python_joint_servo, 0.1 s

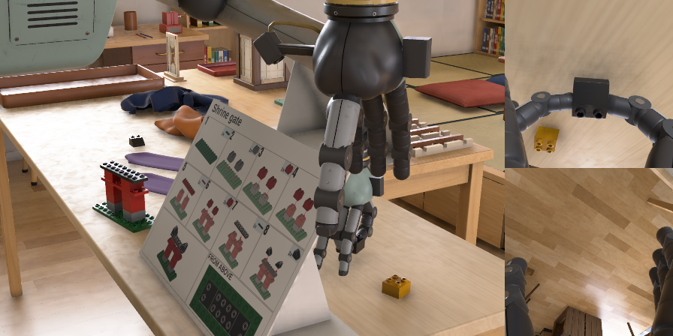R joints 39 137 -54 141 -60 18 75, 202 -505 1114, 1 0 -100, 82 58 1, 126, tips 0 -75 145, 23 74 147, 0 74 147, -23 74 147. L joints 69 -8 -102 50 -65 -10 -7, 532 -91 808, 3 -7 -100, 90 43 0, 26, tips 0 23 128, 23 -88 141, 0 -20 130, -23 -83 143. Torso joints 835. Base. Camera -175 -981 1336, 47 82 -32, 87 -50 -1
right.servo_j([0.687, 2.392, -0.946, 2.453, -1.040, 0.312, 1.309])
right.gripper.move(0.126)
right.move_thumb(0.000, -0.075, 0.145)
right.move_index(0.023, 0.074, 0.147)
right.move_middle(0.000, 0.074, 0.147)
right.move_ring(-0.023, 0.074, 0.147)
left.servo_j([1.198, -0.140, -1.782, 0.873, -1.138, -0.173, -0.122])
left.gripper.move(0.026)
left.move_thumb(0.000, 0.023, 0.128)
left.move_index(0.023, -0.088, 0.141)
left.move_middle(0.000, -0.020, 0.130)
left.move_ring(-0.023, -0.083, 0.143)
torso.move(0.835)
base.move(0.000, 0.000, 0.000)

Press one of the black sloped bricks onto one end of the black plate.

left.servo_j([1.223, 0.038, -1.748, 1.143, -1.170, -0.226, -0.076])
left.gripper.move(0.011)
left.move_thumb(0.000, 0.011, 0.123)
left.move_index(0.023, -0.089, 0.141)
left.move_middle(0.000, 0.000, 0.119)
left.move_ring(-0.023, -0.079, 0.144)
